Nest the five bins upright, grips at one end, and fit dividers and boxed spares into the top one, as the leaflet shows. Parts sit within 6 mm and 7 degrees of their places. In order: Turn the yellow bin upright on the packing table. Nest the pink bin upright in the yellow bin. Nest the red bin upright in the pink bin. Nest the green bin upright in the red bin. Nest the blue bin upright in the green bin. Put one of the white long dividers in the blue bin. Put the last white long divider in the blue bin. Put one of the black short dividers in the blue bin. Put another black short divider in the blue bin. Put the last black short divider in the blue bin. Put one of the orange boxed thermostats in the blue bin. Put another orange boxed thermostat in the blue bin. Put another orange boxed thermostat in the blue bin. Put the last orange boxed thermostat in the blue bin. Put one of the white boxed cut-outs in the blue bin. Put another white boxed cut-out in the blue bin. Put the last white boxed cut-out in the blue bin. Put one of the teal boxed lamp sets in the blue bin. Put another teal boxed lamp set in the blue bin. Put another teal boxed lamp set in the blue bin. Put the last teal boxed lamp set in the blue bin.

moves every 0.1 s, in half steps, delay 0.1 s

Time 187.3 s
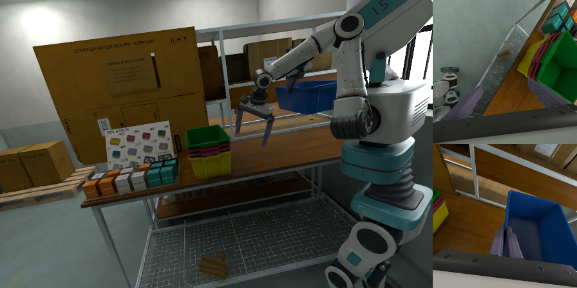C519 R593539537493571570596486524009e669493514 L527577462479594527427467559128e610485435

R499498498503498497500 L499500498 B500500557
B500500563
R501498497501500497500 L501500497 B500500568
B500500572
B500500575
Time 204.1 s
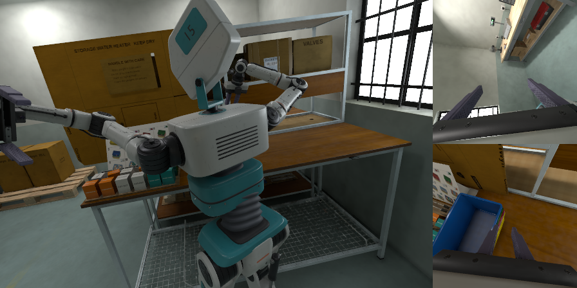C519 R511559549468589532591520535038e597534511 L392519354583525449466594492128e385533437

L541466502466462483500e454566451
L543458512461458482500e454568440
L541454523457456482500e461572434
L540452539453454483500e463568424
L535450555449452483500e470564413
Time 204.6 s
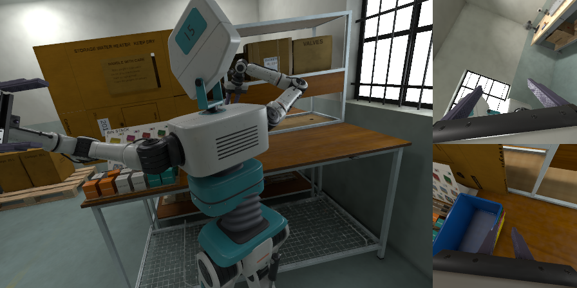C519 R511559549468589532591520535038e597535511 L404508357598497482493586449128e372551422

L530450570447452483500e478562406
L520456584443450485500e485552395
L511466598439448486500e493540388
L500480611438448487500e502532384
L489494619436448489500e509514386
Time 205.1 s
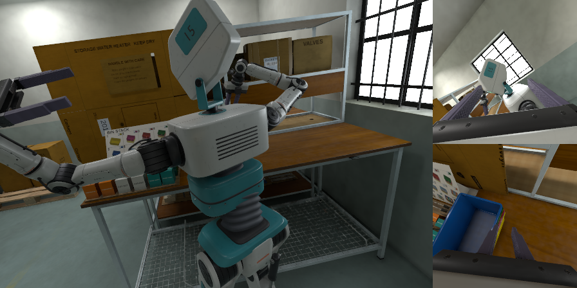C519 R511559549468589532591520535038e597535511 L410496380593489535536545418128e367566394

L477512623436448494500e516496387
L469532624437448498500e522482392
L463548618442448504500e526470403
L455564608445452512500e528456415
L452578595447458518500e528448432
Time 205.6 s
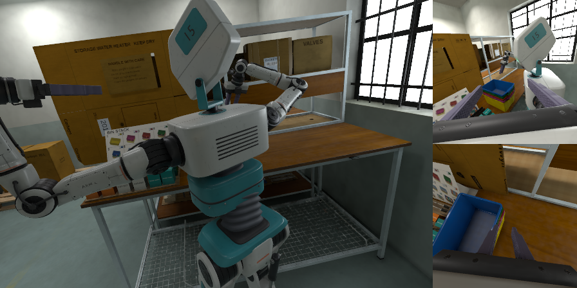C519 R511559549468589532591520535038e597535511 L402504414565522573575498434128e372564364

L450586578448466521500e527440445
L451592565450472525500
L452594550453478528500e524432472
L454592536453484530500e519432487
L458590524453490530500e518430496
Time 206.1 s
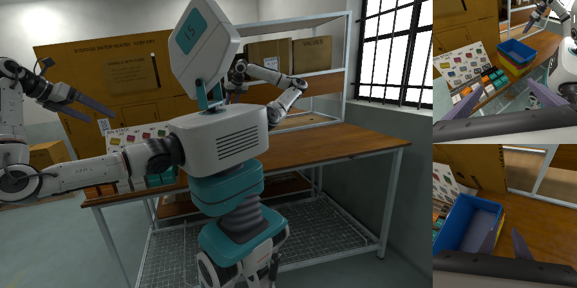C519 R511559549468589532591520535038e597535511 L388529433534569564591491460128e379547350

L462586514455494527500e515434505
L466578506458498524500
L468570499461502523500
L472562493463504522500
L476554492466504519500
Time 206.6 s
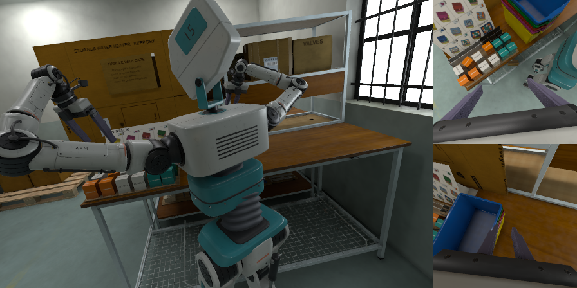C519 R511559549468589532591520535038e597534511 L378552435513595529593498464128e383528352

L480546492471504515500
L484538491476506511500
L488528490480506509500
L491522493484504508500
L494514496489504506500
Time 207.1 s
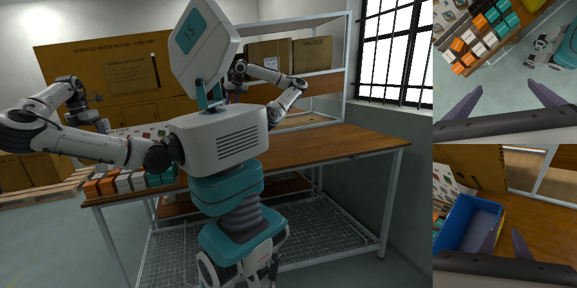C519 R511559549468589532591520535038e597534511 L374563433502600504592500460128e385518358

L497508497494502502500
hold
hold
hold
hold
B499500495
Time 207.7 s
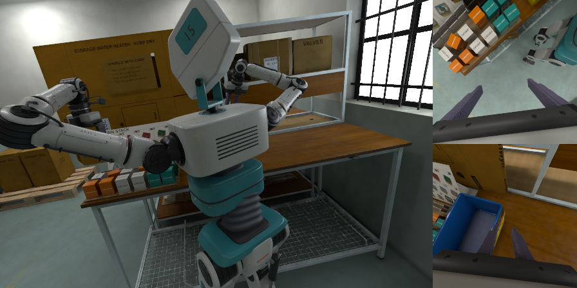C519 R511559549468589532591520535038e597534511 L373564432500600500591500459128e385516360

B498500486
B497500476
B496500467
R502500499 L501500502 B495500459
R502500499 B494500451
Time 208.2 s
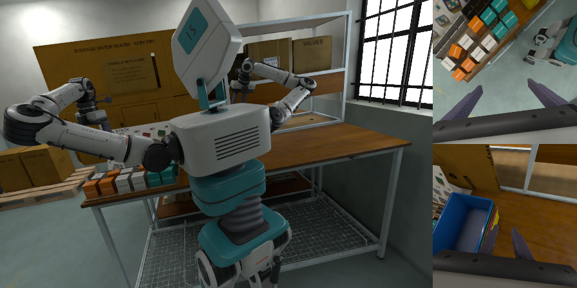C519 R523559546471589535594520527038e604534503 L376565442500600500587500451128e382516367

B492501443
R502500499 B491501437
L500500500 B491500431
L501500502 B491500427
B491501424
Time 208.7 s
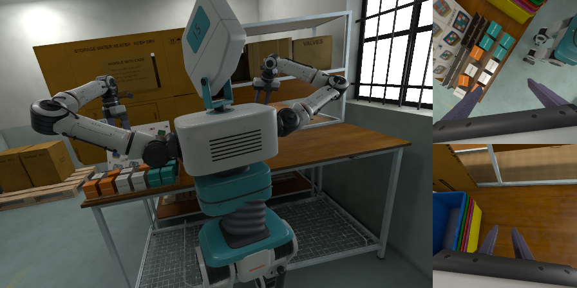C519 R557559533480589541598520504038e624535474 L388565467500600500573500432128e377515392

B490501423
B490501422
B490501423
B490501424
R500500500 L500500500 B491500427
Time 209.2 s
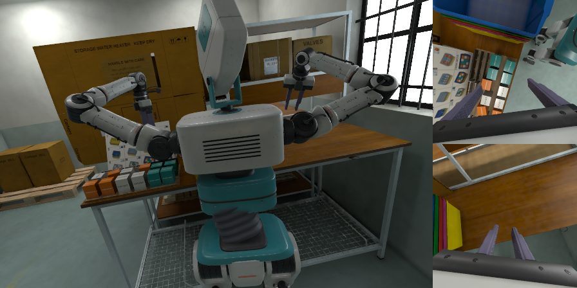C519 R592559506493589545595520475038e638535429 L411564493500600500549500413128e378515425

B491500432
B492501437
B493501443
B494500450
R499500503 L498500501 B495500458
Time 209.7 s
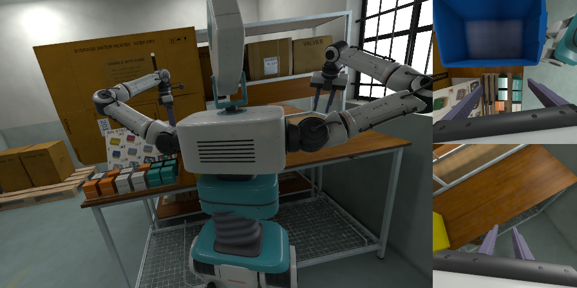C519 R613559476505589545586520452038e639535389 L436564509500600500526500403128e387515452

B496500467
B497500477
B498500486
R499500503 L497500499
hold
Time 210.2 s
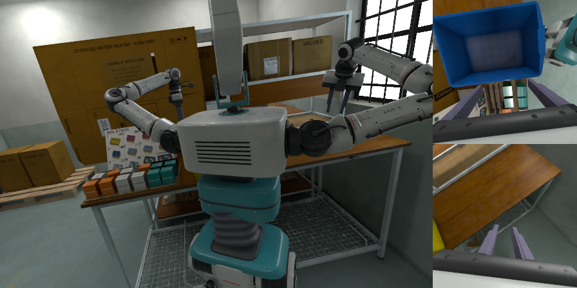C519 R620559464509589545580520444038e637535372 L446564513500600500517500401128e393515463

hold
hold
hold
L484508502500500500460
L462518506500500500460e481522488
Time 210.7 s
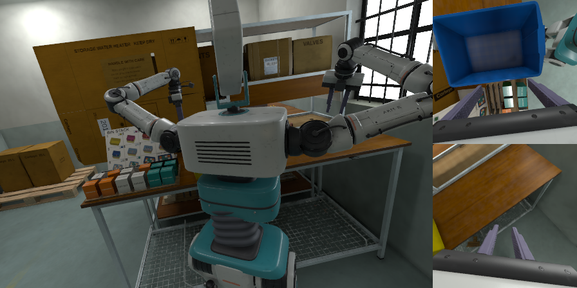C519 R620559464509589544580520444038e637534372 L445564513500600500517500401128e393516463

L436530511500500500460e474524476
L416538514500502500460e472522464
L396546517500502500460e473518455
L379552519501502502460e471530457
L373556519501502502460e472538465
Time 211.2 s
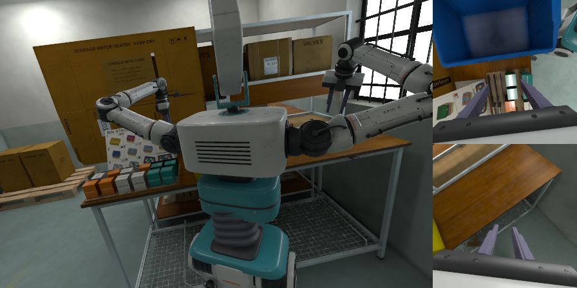C519 R620559464509589545581520444038e637534372 L423575517501600500516500401078e386522455

L373558519501500502460
L373556519500500504472
L371556520500502504500
L372556522
L372556522
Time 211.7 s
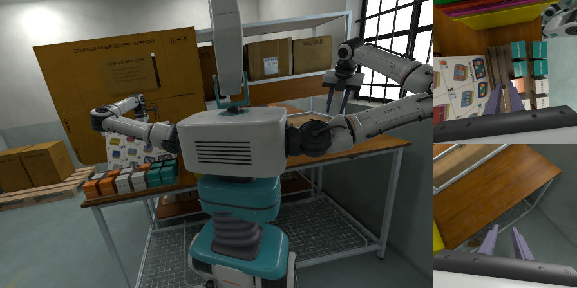C519 R620559464509589545581520444038e637534372 L388591523501600500514500401020e380531448

L371556520501502502500
L375554519
L389548517
L408540517
L432528512
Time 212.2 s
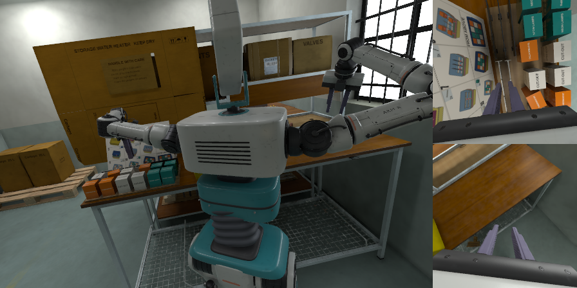C519 R620559464509589545581520444038e637534372 L356605528502600499513499401020e380540456

L456518508
L477508502
L492502501
hold
hold
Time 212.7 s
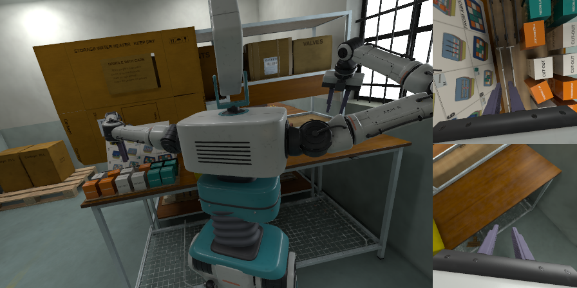C519 R620559464509589544580520444038e637534372 L348609529501600500513500401020e381547462

L496518501501502502500
L494536502
L496546501501500502500
L498552501
L500546500
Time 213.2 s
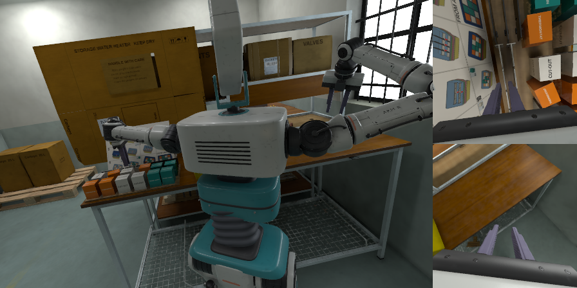C519 R620559464509589544581520444038e637534372 L347617529499600500513500401020e381547462

L500536500500500500492
L500520500
hold
L500500500
hold
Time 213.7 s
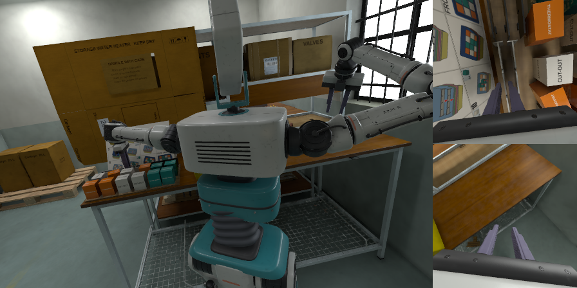C519 R620559464509589544580520444038e637534372 L347624529499600500513500401014e381548462

L500500500500500500495
hold
L500500500500500500497
hold
hold
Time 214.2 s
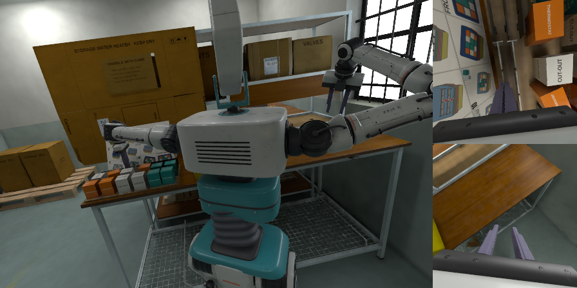C519 R620559464509589544580520444038e637534372 L347624529499600500513500401002e381548462

L500498500
L500480500
L500458500
L500430500
L506410500500502500500
L526408497500510500500
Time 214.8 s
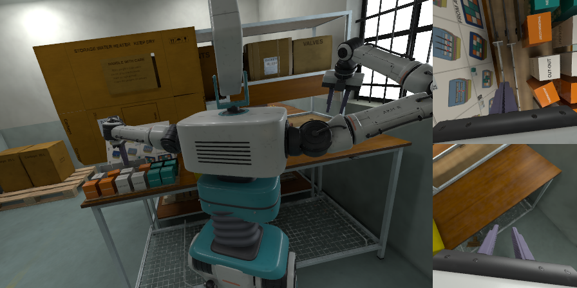C519 R620559464509589544580520444038e637534372 L347612529499600501512501401002e381547461

L554416495500522500500e495476481
L586426496499536498500e495474474
L611436493497546499500
L622440491497550499500
L625442492499550498500e508452482
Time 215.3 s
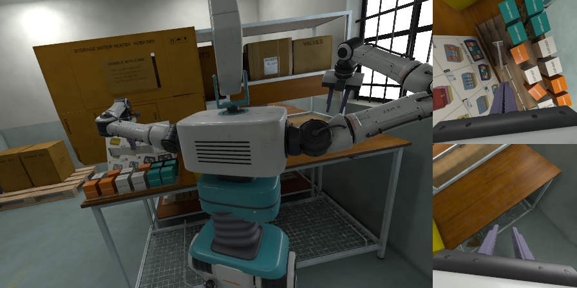C519 R620559464509589544580520444038e637534372 L368590528498600500482500402002e380539455

L625442492499550498500e519432489
L627442492499552496500e523436500
L628440493499552496500e523452511
L626442494499552496500e526460518
L628448493499550496500e530460523
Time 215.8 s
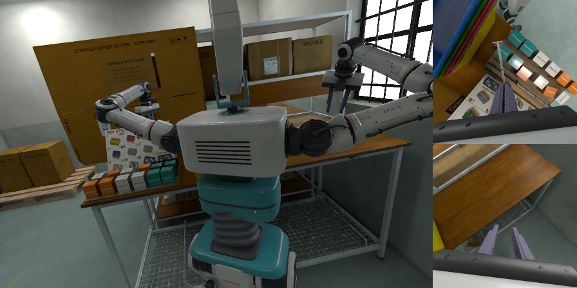C519 R620559464509589544580520444038e637534372 L403573525497600500437499422002e385524454

L629454493499548496500e537454525
L634470493499542496500e542452527
L638488494500536496500e549454529
L640498493500534496500
L640500493500532496500e559462540
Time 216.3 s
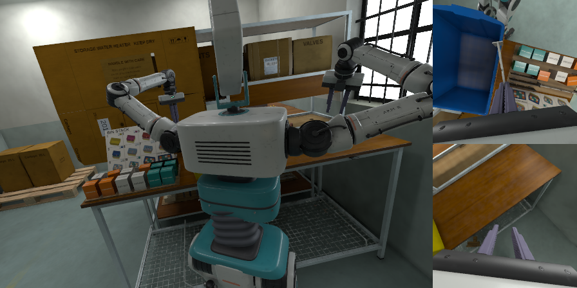C519 R620559464509589544580520444038e637534372 L439565523498600500411498454002e396510461

L640502493499530496500e565466544
L636504492499530496500e567476550
L619502494500526496500e559490549
L599502496500522496500e545506547
L565512497499514496500e526518542
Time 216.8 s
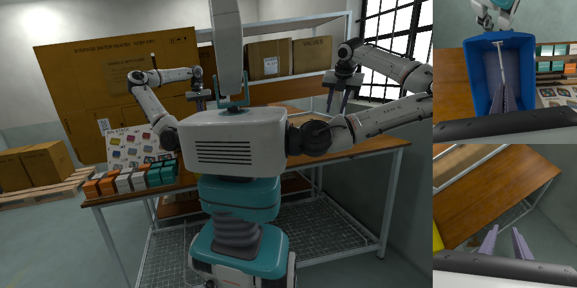C519 R620559464509589544580520444038e637534372 L474565521498600500402498480002e415501473

L534520500499508496500e510514526
L515514501e502508510
hold
hold
L501498502
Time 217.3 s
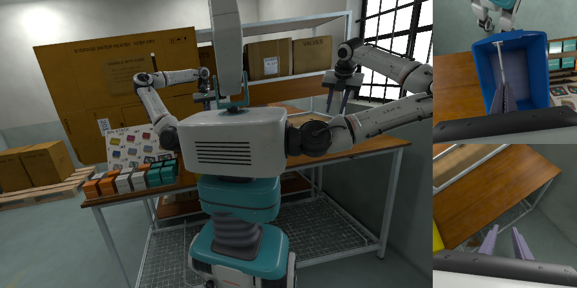C519 R620559464509589544580520444038e637535372 L481568520499600500401499485002e419504479

L499502503
L499516503
L500534504502498499500
L498556507
L498572507
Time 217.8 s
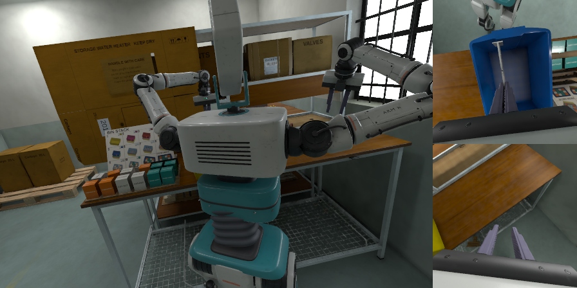C519 R620559464509589544581520444038e637534372 L481574521499600501401500484002e418505480

L499580503
L500580500
L500572500
L500562500
L500544500
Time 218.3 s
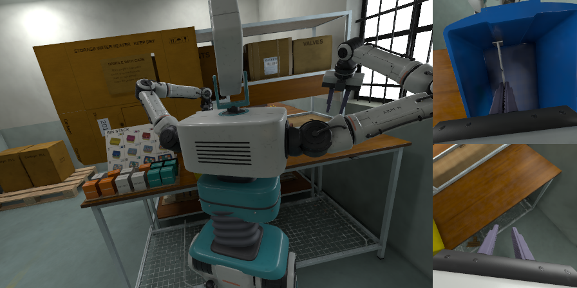C519 R620559464509589544580520444038e637534372 L481595522499600500401499484002e418510485

L500530500
L500522500
L500518500
L500510500
hold
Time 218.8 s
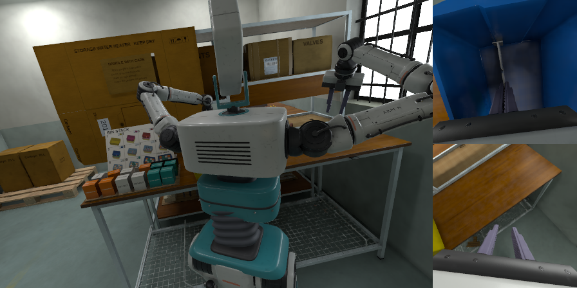C519 R620559464509589544580520444038e637534372 L481603522499600501401500484002e418513487

hold
L500500500500500500512
hold
hold
hold
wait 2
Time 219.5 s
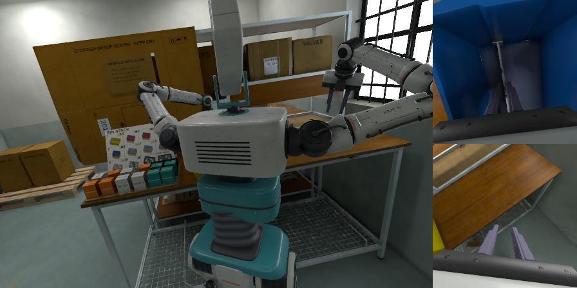C519 R620559464509589544580520444038e637534372 L481603522500600501401500484014e418513487

L500496500
L500480500
L500458500
L500428500
L498404501500498500506
L485392499500494500500
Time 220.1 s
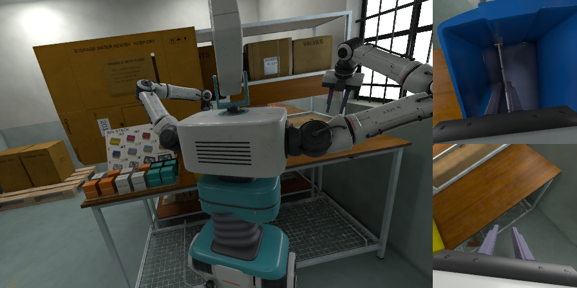C519 R620559464509589544580520444038e637534372 L481593522500600501401500484014e417510484

L463396499500488500500
L416436499500476500500e442512464
L374480500498464501500
L356502498498458501500
L354504498498456501500
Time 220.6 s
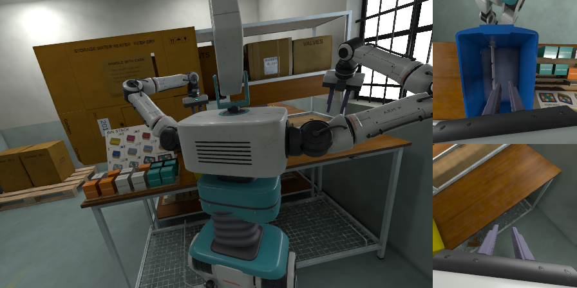C519 R620559464509589545580520444038e637534372 L463572522501600501406501467020e405511474

L356504498498456501500
L360504496499456503500
L382504497500464504500
L406504499498472505500
L419504500497474503500e483540487
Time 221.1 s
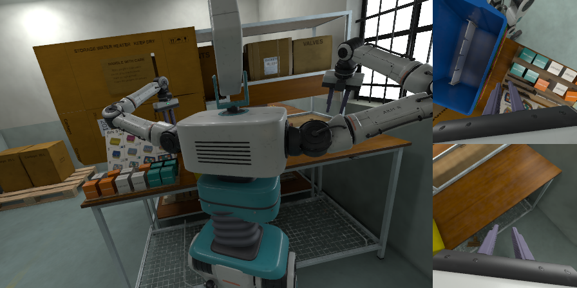C519 R620559464509589545581520444038e637535372 L426572521502600501426502433020e385534464

L415504500499474503500e485512471
L402506500500472504500e487482454
L393508499500468504500e492456443
L384522498499462503500e501432434
L371540498499456503500e511430443
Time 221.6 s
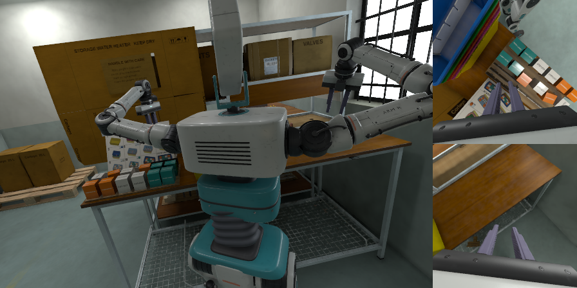C519 R620559464509589545581520444038e637534372 L401573521501600500446501416020e381535454

L371560498501454502500e505468466
L379580500501456502500e495506487
L387590499501456502500
L395594498500458504500
L410584499500462504500
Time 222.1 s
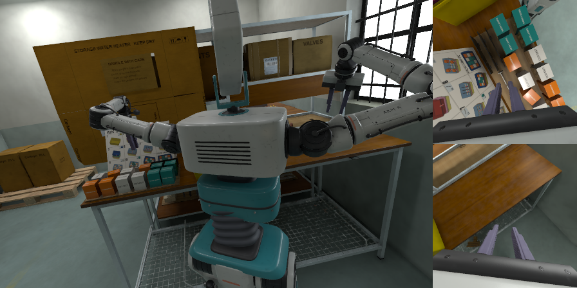C519 R620559464509589545581520444038e637534372 L367591520502600500486500401020e381529447

L423570501501468502500
L443554502501476502500
L462538501499486503500
L479520501499492503500
hold
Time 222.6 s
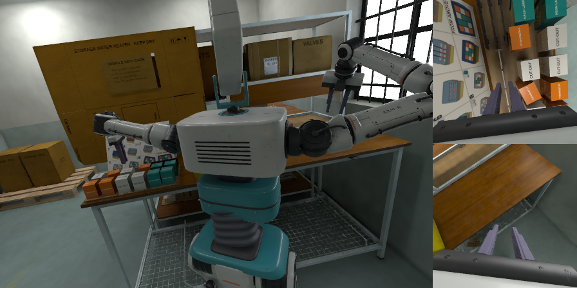C519 R620559464509589545581520444038e637534372 L349608520502600500512499401020e379537452

hold
L501518502501502504500
L500536504
L501548502
L500552500
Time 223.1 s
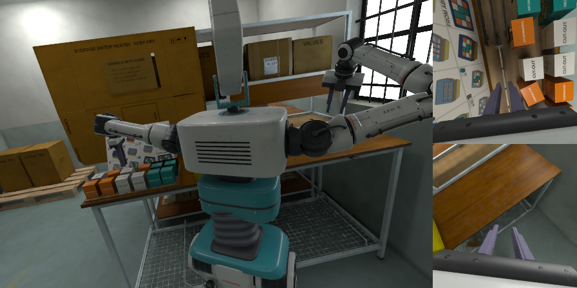C519 R620559464509589544580520444038e637534372 L348613520500600500513500401020e379538453

L500546500
L500536500501500502492
L500520500
hold
hold
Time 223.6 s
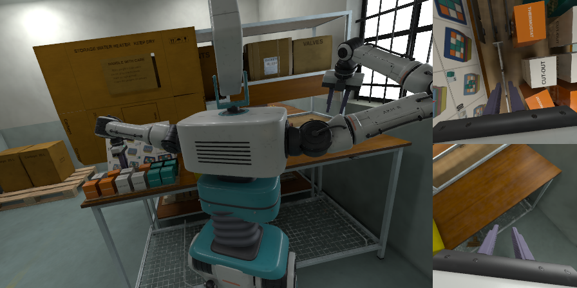C519 R620559464509589544581520444038e637534372 L348624521499600501513501401020e379540454

L500500500500500500495
hold
L500500500500500500497
hold
L500496500
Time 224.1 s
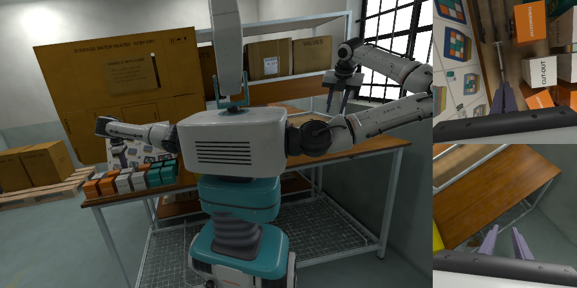C519 R620559464509589544580520444038e637534372 L348624521499600501513501401003e379540454

L500480500
L500458500
L500432500
L504412499500502500500
L525408499499510498500
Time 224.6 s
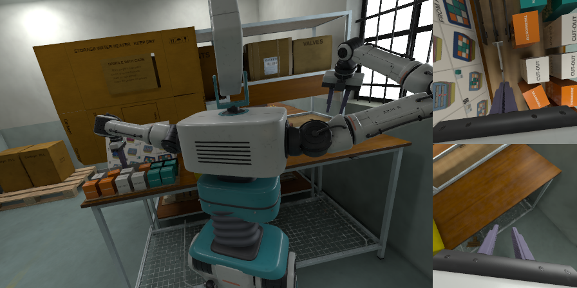C519 R620559464509589544580520444038e637534372 L348615521499600501513501401002e379538452

L552416498499522498500
L587432498500538500500e502472470
L613442499500550500500
L623446499499554498500
L625448499497554499500
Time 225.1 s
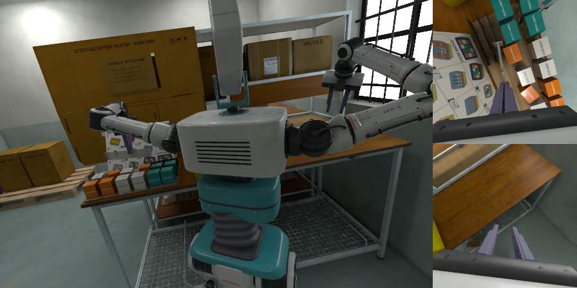C519 R620559464509589544580520444038e637534372 L366593520498600501485501401002e380529446

L628448500497554499500
L628448500499554496500
L627446498499554496500e515478522
L625446499499554498500e524462530
L628448500499554498500e528462536
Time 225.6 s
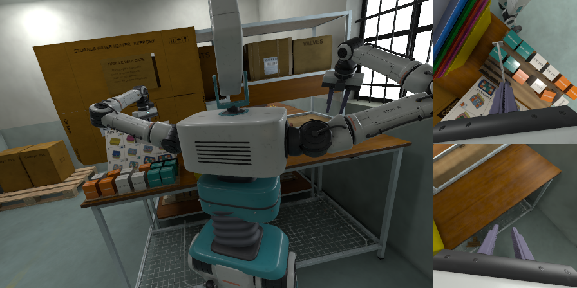C519 R620559464509589544580520444038e637534372 L400578520498600501438499422002e383525448

L630450499499554496500e534460541
L632460498499550496500e544452539
L634472500500544496500e552446538
L637486501500538496500
L633496502500534496500
